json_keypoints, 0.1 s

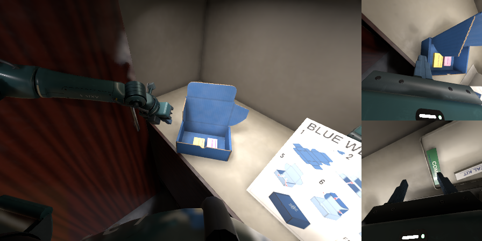R 500 -498 109, 16 0 -99, -73 -67 -12, 76. L 523 152 129, 45 -31 -84, -14 -95 28, 0. Base. Head 12 42. Camera 111 17 524, 72 15 -67, 20 -98 0
{"right": {"points": [480.0, -498.1, 227.4, 534.6, -466.3, 114.8, 464.6, -530.4, 103.3]}, "left": {"points": [469.0, 188.9, 229.4, 521.1, 142.3, 131.4, 523.9, 161.4, 125.9]}, "base": [0.0, 0.0, 0.000], "head": [0.201, 0.739]}

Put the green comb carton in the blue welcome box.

{"right": {"points": [460.6, -541.2, 206.4, 511.5, -494.5, 97.2, 446.5, -562.4, 79.7]}, "left": {"points": [469.0, 188.7, 229.5, 521.1, 142.1, 131.5, 524.0, 161.4, 125.9]}, "base": [0.0, 0.1, 0.000]}
